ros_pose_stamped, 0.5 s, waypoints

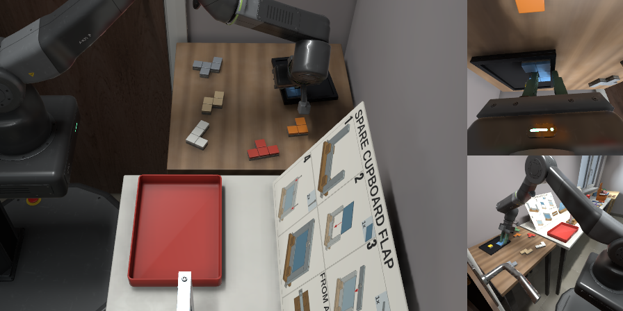R 697 154 30, -7 56 -82, -99 -13 0, 29. Base. Camera 503 -879 1033, 4 63 -78, 100 -3 2
pose: {position: {x: 0.6975, y: 0.1537, z: 0.0304}, orientation: {x: -0.717, y: 0.631, z: 0.223, w: 0.195}}
gripper: {position: 0.0286}
base: {forward: 0.0000, left: 0.0000, turn_left: 0.000}

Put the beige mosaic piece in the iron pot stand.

pose: {position: {x: 0.6731, y: 0.1481, z: 0.0572}, orientation: {x: -0.706, y: 0.643, z: 0.220, w: 0.199}}
gripper: {position: 0.0576}
base: {forward: -0.0001, left: 0.0000, turn_left: 0.000}
